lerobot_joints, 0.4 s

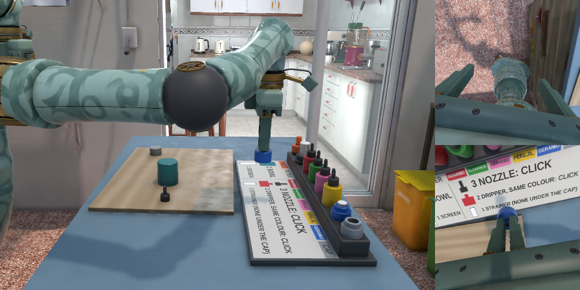R joints 88 95 -65 91 -134 129 22, 370 -598 154, 1 1 -100, -95 -32 -1, 8. L joints 128 35 -94 108 153 -115 111, 440 130 231, 0 0 -100, 0 -100 0, 110. Torso joints 266. Base. Camera -382 -745 384, 91 30 -30, 32 -95 1
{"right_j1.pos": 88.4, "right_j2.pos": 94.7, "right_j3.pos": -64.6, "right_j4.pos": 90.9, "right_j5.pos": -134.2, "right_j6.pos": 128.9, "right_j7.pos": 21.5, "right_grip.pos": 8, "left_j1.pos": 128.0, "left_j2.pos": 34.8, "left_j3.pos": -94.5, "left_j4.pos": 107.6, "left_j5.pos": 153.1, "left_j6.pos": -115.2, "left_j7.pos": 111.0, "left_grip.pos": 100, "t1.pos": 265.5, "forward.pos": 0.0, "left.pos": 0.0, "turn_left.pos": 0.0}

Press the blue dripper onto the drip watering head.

{"right_j1.pos": 84.2, "right_j2.pos": 95.9, "right_j3.pos": -60.3, "right_j4.pos": 71.9, "right_j5.pos": -138.4, "right_j6.pos": 129.1, "right_j7.pos": 1.1, "right_grip.pos": 0, "left_j1.pos": 128.1, "left_j2.pos": 34.8, "left_j3.pos": -94.5, "left_j4.pos": 107.6, "left_j5.pos": 153.1, "left_j6.pos": -115.2, "left_j7.pos": 111.0, "left_grip.pos": 100, "t1.pos": 265.5, "forward.pos": 0.1, "left.pos": 0.0, "turn_left.pos": 0.0}
